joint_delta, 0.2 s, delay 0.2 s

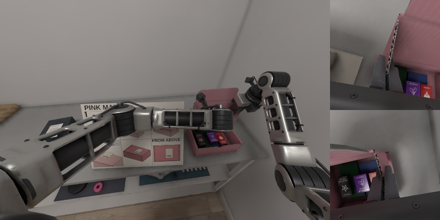R joints 44 17 -10 83 26 -106 -6, 571 -255 175, 30 9 -95, 29 -96 0, 2. L joints 67 -4 -85 83 22 -101 96, 503 -63 163, 67 20 -71, 29 -96 0, 2. Torso joints 464. Base. Head 10 42. Camera 122 14 544, 73 13 -67, 17 -98 0

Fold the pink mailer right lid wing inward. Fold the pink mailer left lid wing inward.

R379513552641503580526498 L477463421488394461580498 B500500500 E499500
